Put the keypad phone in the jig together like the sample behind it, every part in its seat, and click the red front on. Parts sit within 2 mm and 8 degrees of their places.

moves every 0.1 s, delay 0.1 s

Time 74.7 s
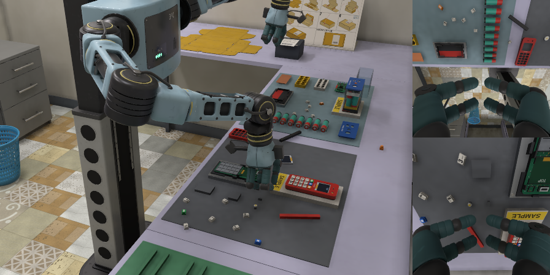C529 R537666471513599495539499592013t519485609i519514609m481515609r481486609e462589446 L556615614489599505461500408007t519512609i519488609m481488609r481512609e521578674

hold
R499502496
hold
R499500500
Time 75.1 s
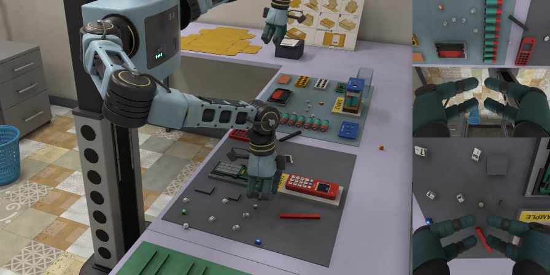C529 R537667469511599495539500592013t519485609i519514609m481515609r481486609e462590446 L556615614489599505461500408007t519512609i519488609m481488609r481512609e521578674

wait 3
R497512501t500501499i500499499m500498499r500501499
R495523502t500502499i500497499m500497499r500502499
R495527502t500501500i500499500m500499500r500501500
R497520501t500501499i500498499m500498499r500502499
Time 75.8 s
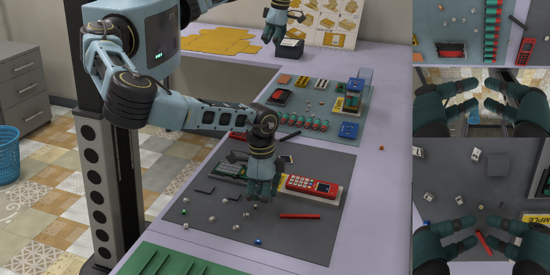C529 R536672469511599495539500592011t519486608i519513608m481513608r481487608e463593446 L556615614489599505461500408007t519512609i519488609m481488609r481512609e521578674

R498511500t500500501i500501501m500500501r500499501
R499505500t500501499i500498499m500498499r500502499
hold
Rm500498499
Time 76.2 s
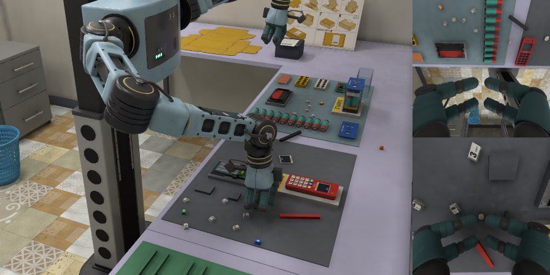C529 R536676470511599495539500592009t519487608i519512608m481512608r481488608e463594447 L556615614489599505461500408007t519512609i519488609m481488609r481512609e521578674

Rt500500501i500500501m500499500r500500501
Rt500501500i500499500m500499500r500501500
Rt500504501i500496501m500496501r500504501
Ri500496501r500504501
Rt500504501i500496501m500496501r500504501
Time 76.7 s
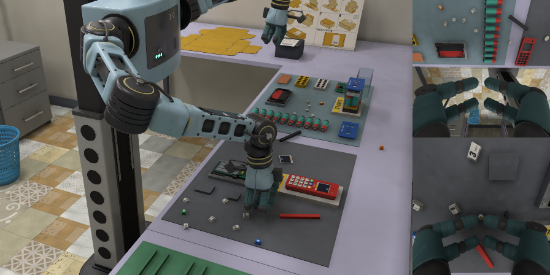C529 R536676470511599495539500592003t519490609i519509609m481508608r481491608e463594447 L556615614489599505461500408007t519512609i519488609m481488609r481512609e521578674

Rt500505501i500496501m500496501r500504501
Rt500505500i500496500r500504500
Rt500501498i500498498m500498498r500502498
Rt500500498
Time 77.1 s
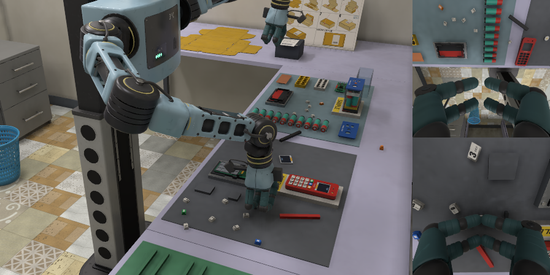C529 R536676470511599495539500592000t519493610i519508610m481506610r481493610e463594447 L556615614489599505461500408007t519512609i519488609m481488609r481512609e521578674

hold
Rt500502499i500497498m500498498r500502498
hold
R499498500
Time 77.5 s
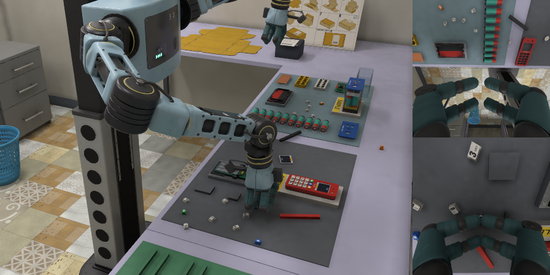C529 R536676470511599495539500592000t519492609i519507609m481506608r481493608e463594447 L556615614489599505461500408007t519512609i519488609m481488609r481512609e521578674

R499490500
R499480502
R500471512
R502468525
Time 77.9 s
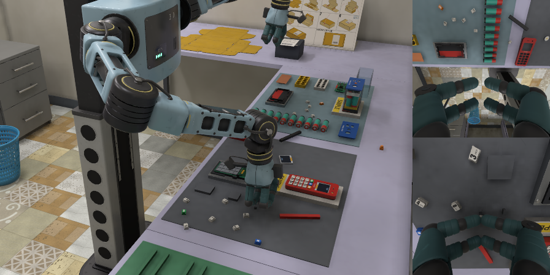C529 R536671471511599495539500592000t519492609i519507609m481506608r481493608e462592446 L556615614489599505461500408007t519512609i519488609m481488609r481512609e521578674

R504476543e518490507
R505486556
R505498562
R505505558
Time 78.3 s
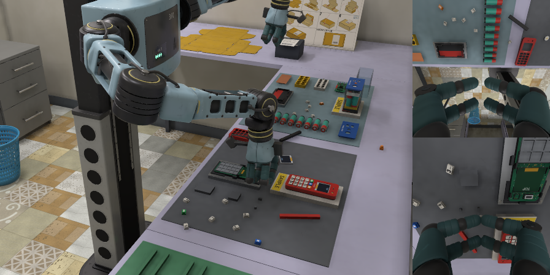C529 R538665490511599495539500592000t519492609i519507609m481506608r481493608e470590449 L556615614489599505461500408007t519512609i519488609m481488609r481512609e521578674

R503512542
R501516525
R499514511
hold
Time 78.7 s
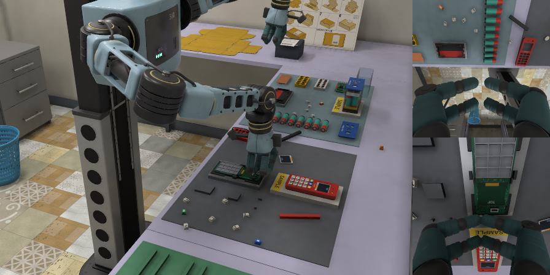C529 R539669498511599495540500592000t519492609i519507609m481506608r481493608e476593454 L556615614489599505461500408007t519512609i519488609m481488609r481512609e521578674

hold
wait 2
R499503499
R498506499
R498507499
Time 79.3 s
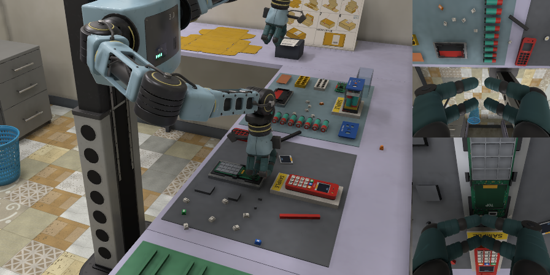C529 R539671499511599495539500592000t519492609i519507609m481506608r481493608e476594454 L556615614489599505461500408007t519512609i519488609m481488609r481512609e521578674

R498506500
R499505500
R499504500
hold
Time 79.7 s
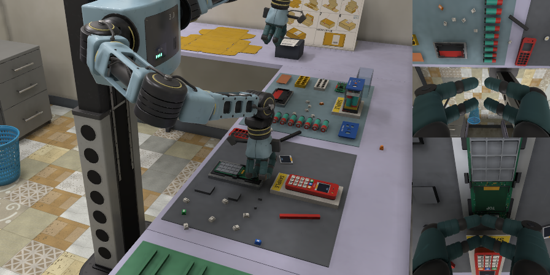C529 R539673499511599495539500592000t519492609i519507609m481506608r481493608e476595455 L556615614489599505461500408007t519512609i519488609m481488609r481512609e521578674

hold
hold
Rt500501499i500498499m500499499r500501499
Rt500500501i500500499m500501500r500501500
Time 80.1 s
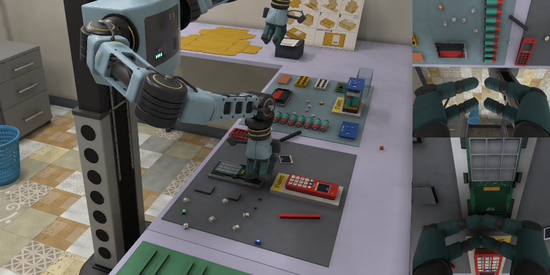C529 R539673499511599495539500592000t519493609i519507609m481506608r481493608e476595455 L556615614489599505461500408007t519512609i519488609m481488609r481512609e521578674

Rt500498500i500502500m500502500r500498500
Rt500495500i500505500m500504500r500496500
Ri500504500
hold
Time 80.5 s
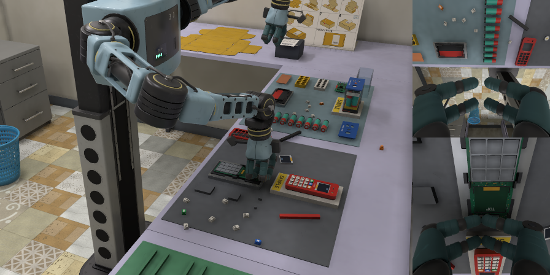C529 R539673499511599495539500592002t519491608i519509609m481509609r481491609e476595455 L556615614489599505461500408007t519512609i519488609m481488609r481512609e521578674

Ri500503501
Rt500497502
R498495498t500496502
R499486499i500503502
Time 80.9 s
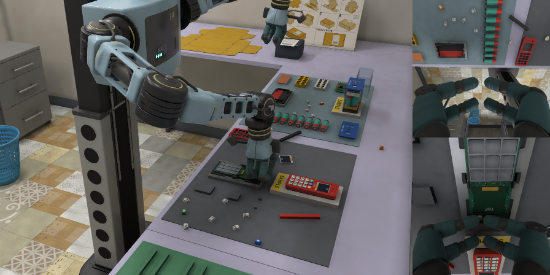C529 R539673499511599495540500592005t519490608i519511608m481510609r481489608e476595455 L556615614489599505461500408007t519512609i519488609m481488609r481512609e521578674

R501478501500506500500i500502501
R505476505500518500500t500501500i500501500m500501500r500499500
R508479510500534500500i500499499e514494510
R511486515500549500500e521497517
